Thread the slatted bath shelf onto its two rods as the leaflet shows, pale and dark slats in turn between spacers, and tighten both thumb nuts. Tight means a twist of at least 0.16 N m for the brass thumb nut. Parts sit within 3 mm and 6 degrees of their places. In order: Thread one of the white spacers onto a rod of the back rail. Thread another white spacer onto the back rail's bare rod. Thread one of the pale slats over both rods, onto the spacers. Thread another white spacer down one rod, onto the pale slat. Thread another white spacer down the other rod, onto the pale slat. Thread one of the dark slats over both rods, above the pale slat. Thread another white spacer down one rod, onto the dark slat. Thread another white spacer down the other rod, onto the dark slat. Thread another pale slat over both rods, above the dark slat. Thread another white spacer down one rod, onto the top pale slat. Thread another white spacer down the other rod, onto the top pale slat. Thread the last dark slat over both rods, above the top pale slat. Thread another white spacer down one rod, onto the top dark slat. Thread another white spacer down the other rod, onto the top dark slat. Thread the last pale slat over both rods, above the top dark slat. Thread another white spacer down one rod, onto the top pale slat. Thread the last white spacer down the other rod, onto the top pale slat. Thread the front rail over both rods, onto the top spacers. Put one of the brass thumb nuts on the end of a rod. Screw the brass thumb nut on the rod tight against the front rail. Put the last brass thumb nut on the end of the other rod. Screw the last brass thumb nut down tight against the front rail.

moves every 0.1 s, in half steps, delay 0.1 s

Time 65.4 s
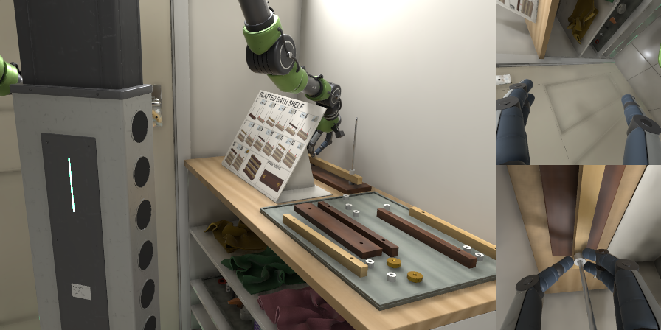C516 R560603647470592523421490440017t500483645i512516646m488516647e516517558 L398604584534564569472577442126t500575645i512426647m488426647e353507491

Rt500497500i500504500
Ri500501500m500501500
hold
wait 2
R507474479500502500500
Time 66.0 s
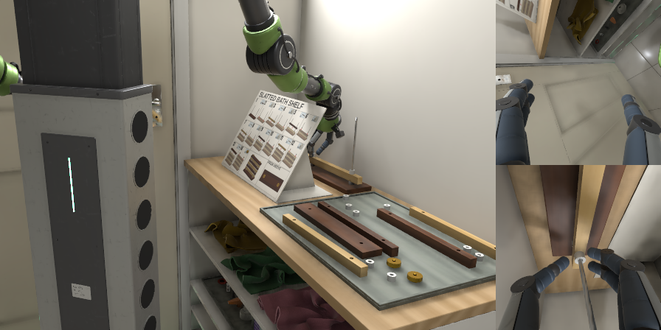C516 R560603647470592524421490440027t500478645i512521647m488521647e516517558 L398604584534564569472577442126t500575645i512426647m488426647e353507491

R514446458497508501500t500498500i500502500m500502500
R513414443491528504500
R507392438485554506500t500498500
R500384438484572509500
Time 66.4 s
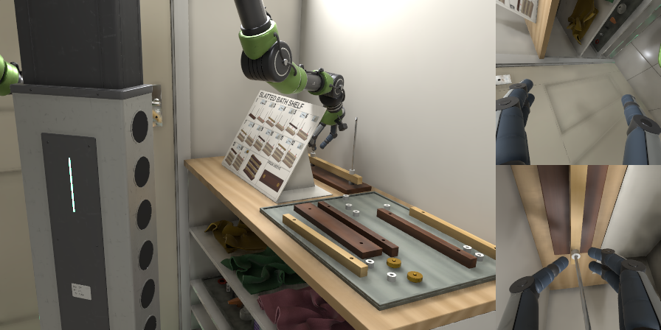C516 R562594640471593524416487448030t500476645i512523647m488523647e513521552 L398604584534564569472577442126t500575645i512426647m488426647e353507491

R498388437482580513500
R497398435482584515500
R499406431482584515500
R503416424485584515500
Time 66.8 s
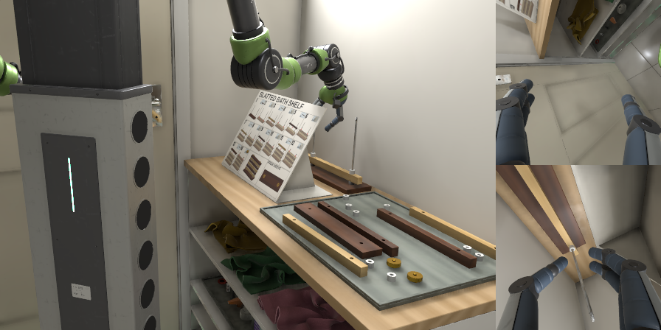C516 R562576630476593527403477492031t500476645i512523647m488523647e507525545 L398604584534564569472577442126t500575645i512426647m488426647e353507491

R505424416487584516500
R508438406489584517500
R513450398491584516500
R520468384492584514500
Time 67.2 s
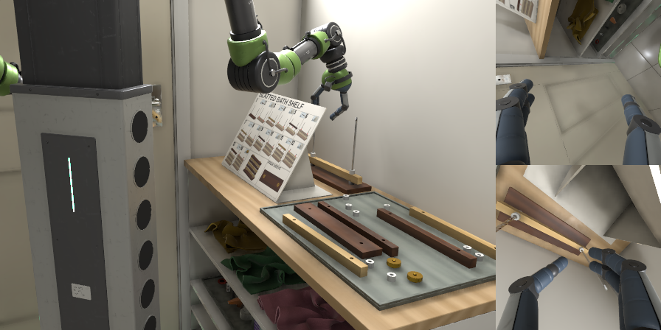C516 R563563616482593531413470540031t500476645i512523647m488523647e505527541 L398604584534564569472577442126t500575645i512426647m488426647e353507491

R529486372492584511500
R541510363491578509500
R552530360493572505500
R561548360492564502500
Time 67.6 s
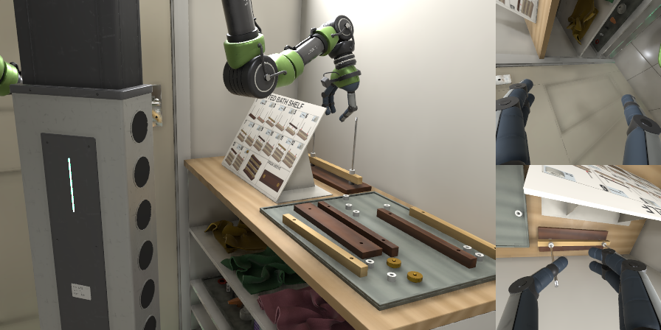C516 R569562594492594534443468576031t500476645i512523647m488523647e503529534 L398604584534564569472577442126t500575645i512426647m488426647e353507491

R565558365493558501500
R572562368491556500500
R576562370491558500500
R576560370493564501500
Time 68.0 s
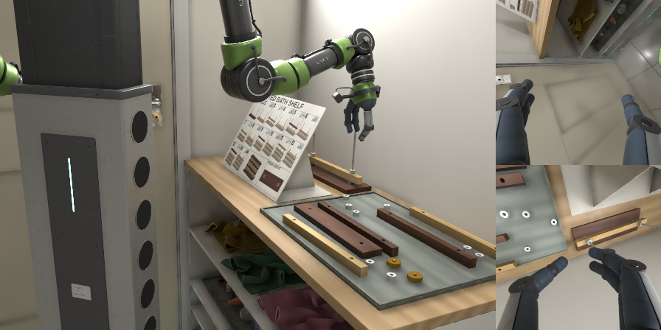C516 R580571572503595531473470592031t500476645i512523647m488523647e501530527 L398604584534564569472577442126t500575645i512426647m488426647e353507491

R574556369495568502500
R566554367496576503500
R559550368497580505500
R550550368496584507500
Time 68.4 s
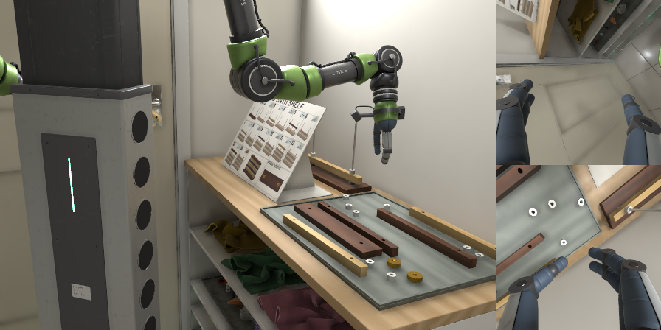C516 R593581549513596526513473595031t500476645i512523647m488523647e506529525 L398604584534564569472577442126t500575645i512426647m488426647e353507491

R542552370498584508500
R533554370498584508500
R525558370500584509500
R519560374500580509500
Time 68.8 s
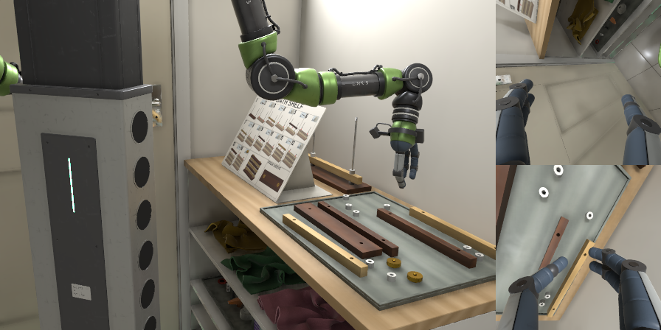C516 R600590527519597517558475578031t500476645i512523647m488523647e514528521 L398604584534564569472577442126t500575645i512426647m488426647e353507491

R514560382501572510500
R509548409501554507500
R504534438500538504500
R501520464501524503500
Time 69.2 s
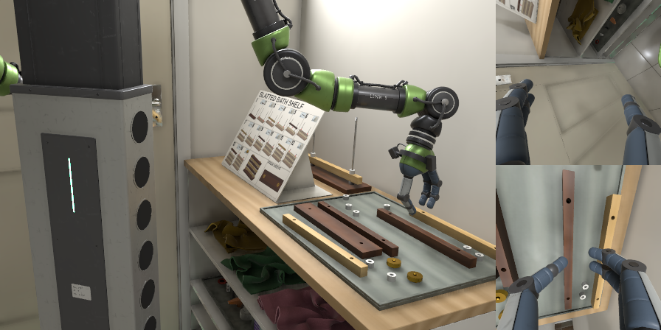C516 R603600508519598510584478549031t500476645i512523647m488523647e522524516 L398604584534564569472577442126t500575645i512426647m488426647e353507491

R499512477499514502500
R500508484500510500500
R498506487500508500500
R500504491
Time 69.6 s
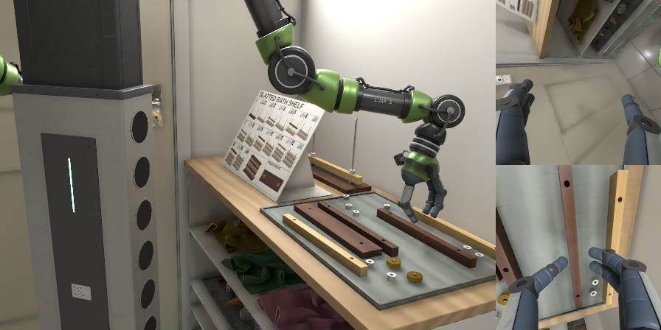C516 R603603504519598509589479541031t500476645i512523647m488523647e525523514 L398604584534564569472577442126t500575645i512426647m488426647e353507491

hold
hold
R497498501
hold
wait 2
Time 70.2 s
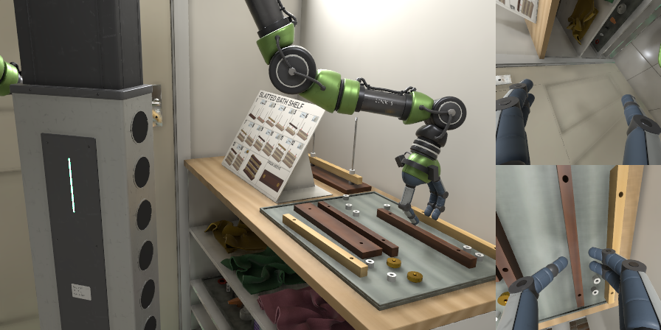C516 R604603503519598508590479539031t500476645i512523647m488523647e526523514 L398604584534564569472577442126t500575645i512426647m488426647e353507491

hold
hold
hold
R498498504
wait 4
